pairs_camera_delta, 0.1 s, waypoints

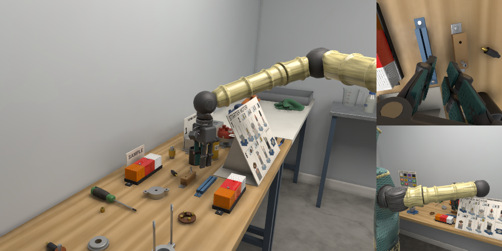R 56 137 1151, -3 95 30, -58 -26 77, 22. Camera 1435, 3 -95 -31

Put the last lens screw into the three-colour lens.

position x=-25 y=-10 z=+28 rotation rx=+1.2 ry=-30.8 rz=-9.8
